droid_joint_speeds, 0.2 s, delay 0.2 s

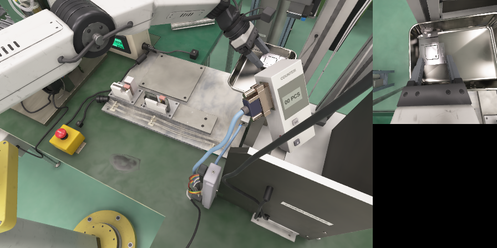R joints -26 85 30 -57 60 -81, 788 183 919, 55 -54 -64, -70 -72 0, 46. Camera 458 -221 1405, 12 48 -87, 95 -32 -5

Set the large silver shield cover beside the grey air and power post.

[-0.01, -0.27, 0.32, -0.02, -0.02, 0.05, 0.38]
